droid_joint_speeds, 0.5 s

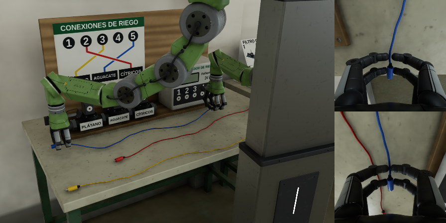R joints -9 12 32 53 140 119 136, 564 -123 35, 0 0 -100, 98 21 0, 2, tips 18 -10 130, 18 8 130, -18 13 132, -18 -14 132. L joints 50 30 16 48 38 -114 -4, 430 607 39, 0 0 -100, -99 -13 0, 4, tips 18 10 130, 18 -10 130, -18 -14 132, -18 13 132. Torso joints 743. Base. Camera -801 646 704, 85 -33 -40, -36 -93 1

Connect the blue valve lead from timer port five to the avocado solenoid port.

[0.06, -0.17, 0.27, 0.02, -0.11, 0.19, -1.03, 0.95, 0.000, -0.002, 0.002, 0.000, 0.008, 0.001, 0.000, 0.002, -0.001, 0.000, -0.001, -0.002, -0.21, -0.62, 0.50, 0.53, 0.40, -0.67, -0.25, 0.96, 0.000, 0.000, 0.000, 0.000, 0.000, 0.000, 0.000, 0.005, -0.002, 0.000, -0.004, -0.002, 0.000, 0.000, 0.000, 0.000]
